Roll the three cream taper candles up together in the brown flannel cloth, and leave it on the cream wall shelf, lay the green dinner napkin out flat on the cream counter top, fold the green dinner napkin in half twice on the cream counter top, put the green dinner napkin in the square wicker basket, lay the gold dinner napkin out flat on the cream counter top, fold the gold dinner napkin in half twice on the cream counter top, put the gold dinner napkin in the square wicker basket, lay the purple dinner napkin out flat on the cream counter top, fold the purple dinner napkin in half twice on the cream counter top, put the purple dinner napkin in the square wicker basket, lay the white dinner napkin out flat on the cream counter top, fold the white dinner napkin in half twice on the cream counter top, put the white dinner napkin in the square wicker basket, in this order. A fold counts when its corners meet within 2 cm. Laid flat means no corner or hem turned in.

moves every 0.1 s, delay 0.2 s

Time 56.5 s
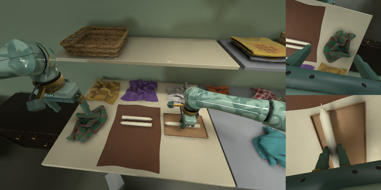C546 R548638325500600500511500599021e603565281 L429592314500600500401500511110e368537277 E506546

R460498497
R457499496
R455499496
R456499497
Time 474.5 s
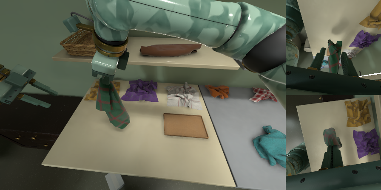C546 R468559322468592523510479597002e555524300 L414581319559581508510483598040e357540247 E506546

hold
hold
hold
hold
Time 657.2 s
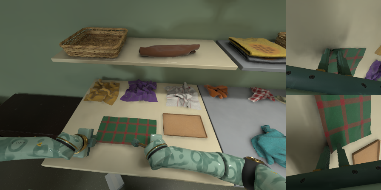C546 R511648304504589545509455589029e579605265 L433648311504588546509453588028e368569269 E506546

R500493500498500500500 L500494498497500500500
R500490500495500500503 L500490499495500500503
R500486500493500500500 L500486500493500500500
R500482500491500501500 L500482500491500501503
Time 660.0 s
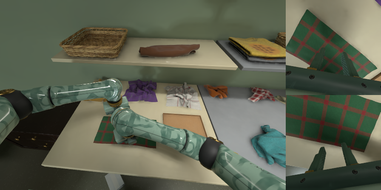C546 R483636307502599515595494531041e550598279 L465636336500600501595499532042e401567304 E506546

R485504500502516503500 L514504506500516500500
R487503500501514503500 L512504505500515500500
R490503500501513503500 L509504503500513500500
R493502500501512502500 L507503502500512500500
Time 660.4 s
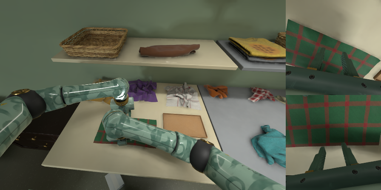C546 R476638307502599517600497507041e542599277 L471638339500600500600500507042e408569306 E506546

R496501500501508501500 L504501501500509500500
R498500500500505501500 L502500500500505500500
L500499500500502500500
L500499500
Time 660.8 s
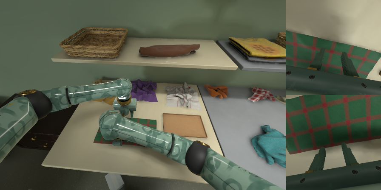C546 R473639307502598517600499491041e539599276 L474639340500600500600500491042e412571307 E506546

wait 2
R500501500 L500502499
R500504500500500500503 L501504500500500500503
R501507500 L501507500
R501509500500499500500 L501510500500499500500
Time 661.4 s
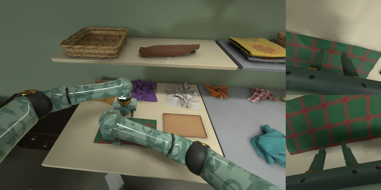C546 R473639308502599517600500490041e539599276 L474640340500600500600500490042e412571307 E506546

R501510500 L501512500
R501511501 L501512500
R501511501 L501511500
R501510500 L501510501501499500500
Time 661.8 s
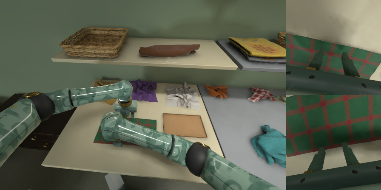C546 R473643308502599517600500491044e539600275 L474644341500600500600500491045e413573306 E506546

R500509500500499500500 L501510500
R500508500 L500509499
R500506499 L500506500
R500505499 L500504500
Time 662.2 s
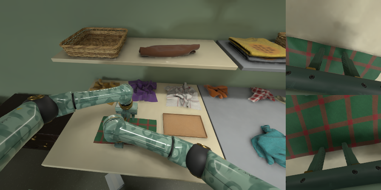C546 R474648308502599517600500491044e540600274 L475649341500600500600500492045e415576306 E506546

hold
L500501499
hold
R500500500500500500492 L500500500500500500491
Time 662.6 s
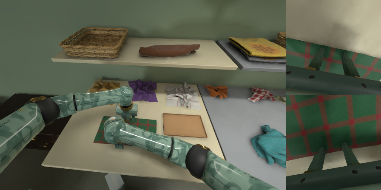C546 R473650308502599517600500492044e540601274 L475651341500600500600500492045e415577305 E506546

hold
L500501499500500500495
R500499500501500500503 L500501499500500500503
R500499500501500500495 L500500500500500500494
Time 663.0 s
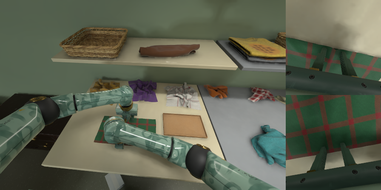C546 R473650308502599517600500492036e540601274 L475651341500600500600500492036e415577305 E506546

R501500500500500500490
hold
R500500499500500500504
hold
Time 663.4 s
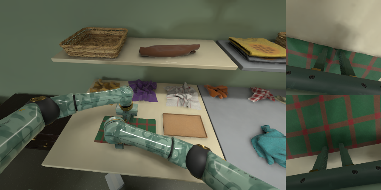C546 R474650308502598518600500492029e540601274 L475651341500600500600500492031e415577305 E506546

hold
R500499500500500500490 L500501499500500500494
R500499500500500500490
hold
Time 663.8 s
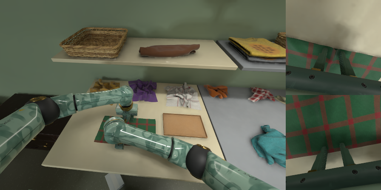C546 R474650308502598518600500492033e540601274 L475651341500600500600500492031e415577305 E506546

R500500500500500500504
L500500500500500500493
R500500500500500500494
L500501500500500500503
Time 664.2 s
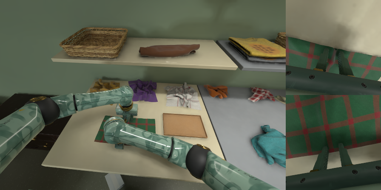C546 R474650308502598518600500492027e540601274 L475651341500600500600500492019e415577305 E506546

hold
hold
R500499500500500500494 L500500499500500500490
L500500499500500500490
